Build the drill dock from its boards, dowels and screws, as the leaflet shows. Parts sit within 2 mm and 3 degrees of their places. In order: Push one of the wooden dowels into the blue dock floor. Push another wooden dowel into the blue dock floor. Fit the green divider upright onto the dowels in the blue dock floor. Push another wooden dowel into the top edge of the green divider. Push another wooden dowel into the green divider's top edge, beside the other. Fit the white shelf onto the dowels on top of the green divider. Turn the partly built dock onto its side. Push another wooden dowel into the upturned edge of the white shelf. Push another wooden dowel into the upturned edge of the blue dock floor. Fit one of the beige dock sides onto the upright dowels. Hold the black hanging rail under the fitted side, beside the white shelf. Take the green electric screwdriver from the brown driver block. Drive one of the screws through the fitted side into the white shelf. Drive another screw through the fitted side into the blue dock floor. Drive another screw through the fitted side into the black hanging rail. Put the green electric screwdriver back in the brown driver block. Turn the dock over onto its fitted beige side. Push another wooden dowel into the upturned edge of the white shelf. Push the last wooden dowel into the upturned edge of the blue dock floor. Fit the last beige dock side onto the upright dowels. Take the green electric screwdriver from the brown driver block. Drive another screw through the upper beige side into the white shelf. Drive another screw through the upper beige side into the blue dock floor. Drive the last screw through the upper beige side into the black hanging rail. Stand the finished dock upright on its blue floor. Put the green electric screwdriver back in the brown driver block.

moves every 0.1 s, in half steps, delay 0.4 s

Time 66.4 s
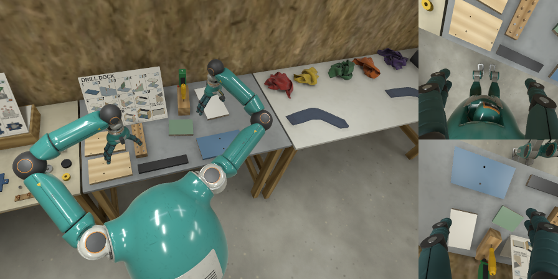C554 R520744482500600500419500441126t500425646i512574647m488574647e570714435 L426739408501600501580499560126t500575645i512426647m488426647e368696362

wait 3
R500500500500498500500
R499500499500496500500
R499502499500494500500
R499502499500492500500
R500500497500492500500
R498500496501490501500
R498502496500488503500
R497502497499486501500
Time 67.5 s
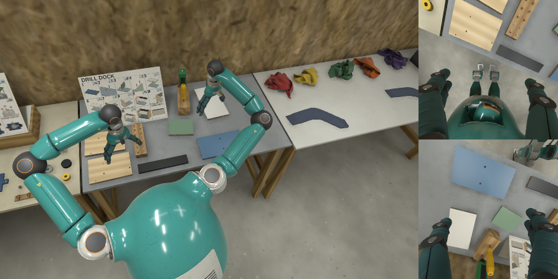C554 R520744482500600500421500438126t500425646i512574647m488574647e570714435 L426739408501600501580499560126t500575645i512426647m488426647e368696362

R497504497500484500500e502510504
R496504496500484500500
R497502495501482501500
R497504495500480503500
R496506496500480503500
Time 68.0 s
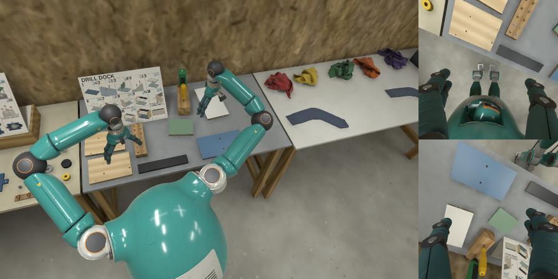C554 R519744481499600500429499430126t500425646i512574647m488574647e570714435 L426739408501600501580499560126t500575645i512426647m488426647e368696362

R494506495500478500500e502512504
R494504495500476500500
R491504495500474503500
R493508493500474503500
R493506493500472503500e502512504
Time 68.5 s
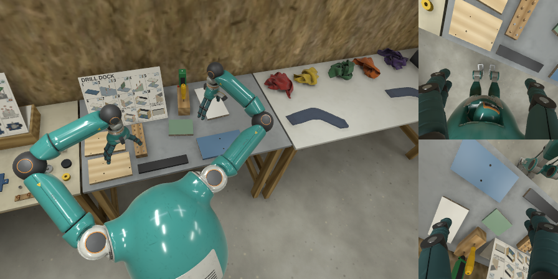C554 R518746479497600500443499418126t500425646i512574647m488574647e571716434 L426739408501600501580499560126t500575645i512426647m488426647e368696362

R490506493500472503500e499514507
R488506495500470503500e499514507
R488508492500470503500e497508506
R488508492500468503500e499508504
R485508492500466503500e497510506
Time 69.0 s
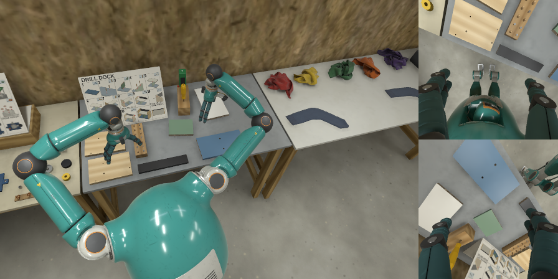C554 R515747478495600500465498406126t500425646i512574647m488574647e571718435 L426739408501600501580499560126t500575645i512426647m488426647e368696362

R484508494500466503500e496510507
R483508492500466503500e496510507
R481506491500464503500e495510509
R481506491502464504500e495510509
R481506491502464504500e495508509
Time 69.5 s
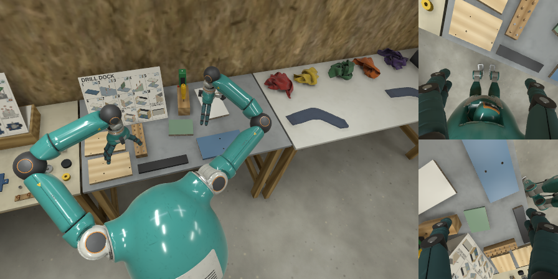C554 R512749476493600498495498400126t500425646i512574647m488574647e571721437 L426740408501600501580499560126t500575645i512426647m488426647e368696362

R478506491500462503500e491504510
R477504490502462504500e491506510
R477504490502462504500e489508512
R475502489502460504500e489506512
R475502489502460504500e487502512
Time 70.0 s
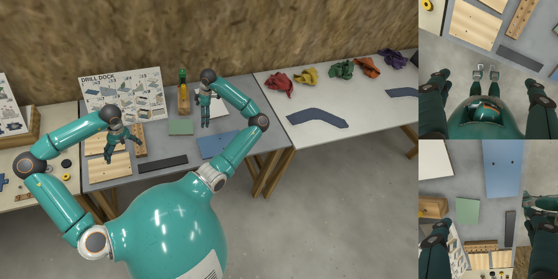C554 R506751473491600496530499404126t500425646i512574647m488574647e569724439 L426739408500600501580499560126t500575645i512426647m488426647e368695362

R475502489502460504500e485504514
R477500487503460503500e487502512
R475498486503462503500e487500512
R475498486503462503500e484498512
R477498487503460503500e485496511
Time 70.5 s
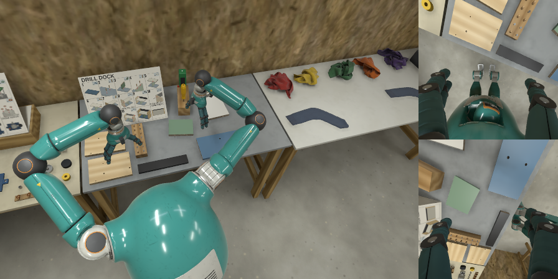C554 R499752470490599494563502422126t500425646i512574647m488574647e566724442 L426740408500600501580499560126t500575645i512426647m488426647e368696362

R477496487501460501500e485494511
R478494486503462503500e484490509
R479496484504464501500e488494508
R481494485504464501500e489490506
R481492485503464500500e486484506
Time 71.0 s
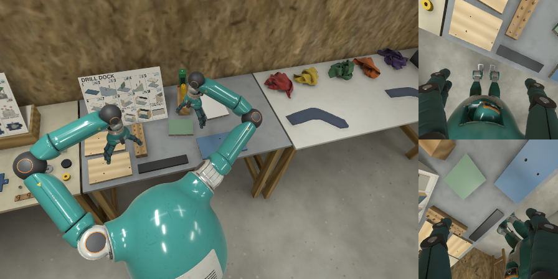C554 R492752467490599493587506452126t500425646i512574647m488574647e562724446 L426739408500600501580499560126t500575645i512426647m488426647e368696362

R482494484503464500500e486488506
R484494485503466500500e488488505
R485492487503468500500e492488503
R488490487504468501500e490484502
R488494487503470500500e490484502
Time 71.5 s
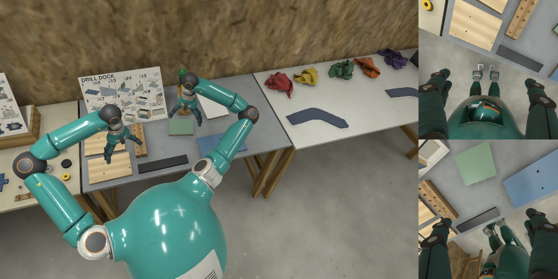C554 R487750463492599494599507485126t500425646i512574647m488574647e558722448 L426739408500600501580499560126t500575645i512426647m488426647e368695362

R489494488503472500500e492484500
R491492486503472500500e492486500
R494492486504474498500e492486500
R495494488504476498500e492488500
R494494489503478500500e493486499
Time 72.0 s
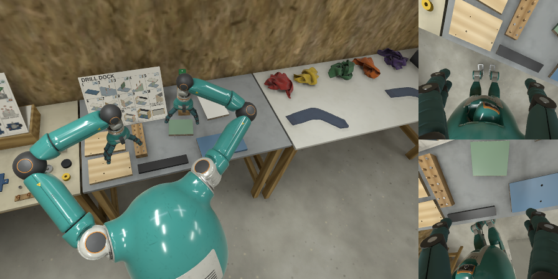C554 R483748459495600495599506516126t500425646i512574647m488574647e555718449 L426739408500600501580499560126t500575645i512426647m488426647e368695362

R495494490501478499500e496488499
R497492492501480499500e496488499
R497494492503482497500e496488499
R497494492504484498500e496490499
R498496493501486499500e499492499
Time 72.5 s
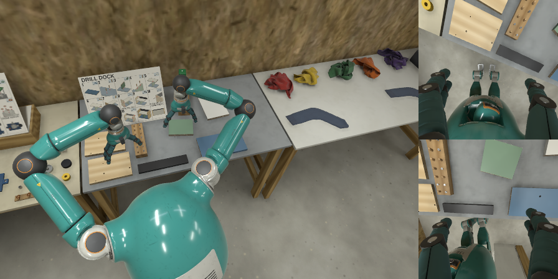C554 R481746455497600497592504539126t500425646i512574647m488574647e553714449 L426739408500600501580499560126t500575645i512426647m488426647e368696362

R500496494501488499500
R500496494501488499500
R500498494501490499500e500492497
R498498496500492500500
R500496497500494500500
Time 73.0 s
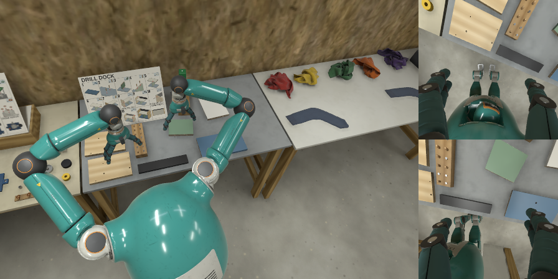C554 R481744453499600499585501553126t500425646i512574647m488574647e552711449 L426739408501600501580499560126t500575645i512426647m488426647e368695362

R500498497500496500500
hold
R500500500500498500500
hold
R500500500
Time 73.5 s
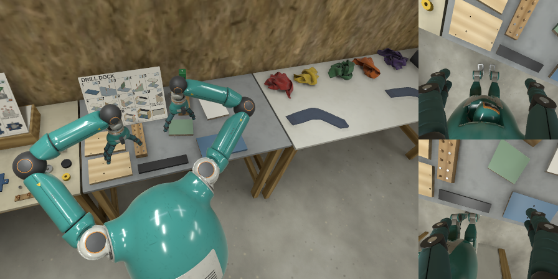C554 R481744452500600500580500560126t500425646i512574647m488574647e552710449 L426739408501600501580499560126t500575645i512426647m488426647e368695362

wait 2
B500499498
B500495494
B501489488
B502483481
B502477475
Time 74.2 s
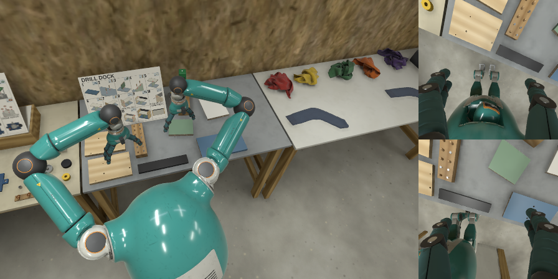C554 R481744452500600500580500561126t500425646i512574647m488574647e552710449 L426739408501600501580499560126t500575645i512426647m488426647e368695362

B502473470
B502470466
B502467463
B502465461
B502465461
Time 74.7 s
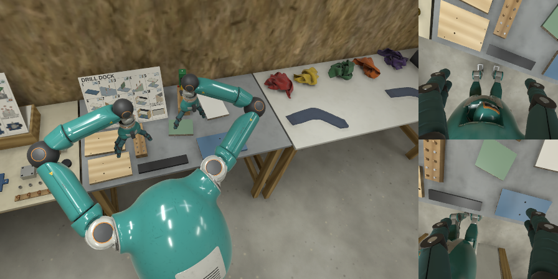C554 R495744457500600500583500555126t500425646i512574647m488574647e563710449 L437740417501600501584499554126t500575645i512426647m488426647e375695372

B502465461
B502466462
B502469464
B502472468
B502475473
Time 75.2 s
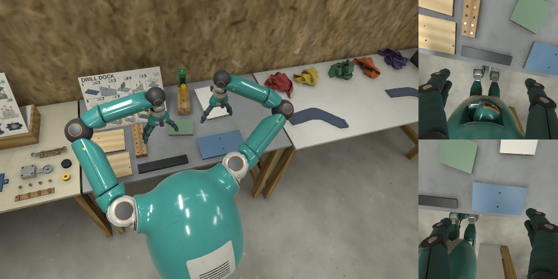C554 R528744465500600500591500542126t500425646i512574647m488574647e593710447 L465739433501600500591499542126t500575645i512426647m488426647e396695398

B501480478
B501486483
B501492490
hold
hold
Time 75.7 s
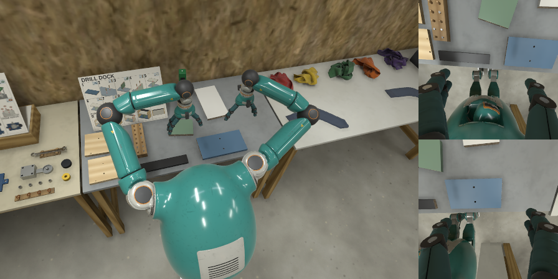C554 R556744468500600500595500531126t500425646i512574647m488574647e621710442 L490739444501600500595499530126t500575645i512426647m488426647e419695418

hold
hold
hold
hold
hold
